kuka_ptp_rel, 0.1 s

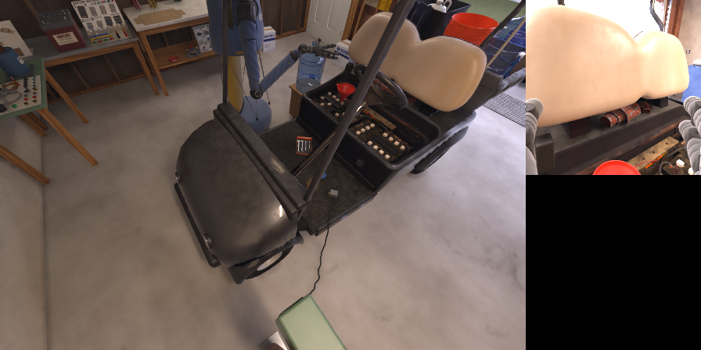R joints 6 19 -25 131 30 -43 89, 787 -177 962, 100 2 -1, 2 -100 1, 152, tips 0 -92 177, 15 90 178, -15 90 178. Torso joints 607. Base. Camera 421 -2115 1822, -7 58 -81, 99 12 0

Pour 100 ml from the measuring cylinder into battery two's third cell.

PTP_REL {A1 0.00, A2 0.03, A3 0.02, A4 -0.02, A5 -0.04, A6 0.01, A7 0.08}
SET_base({forward 12.7, left -0.6, turn_left -0.67})
